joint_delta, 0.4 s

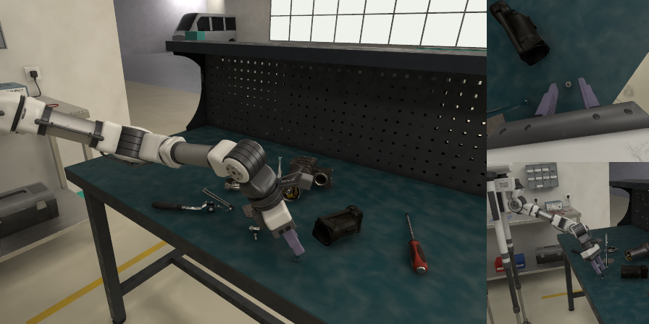R joints 18 63 74 82 142 81 -49, 624 -568 54, 35 -35 -87, -70 -72 0, 40. Torso joints 674. Camera 124 -827 478, 72 58 -40, 63 -78 1

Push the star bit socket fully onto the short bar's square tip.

R505495503481504483505486
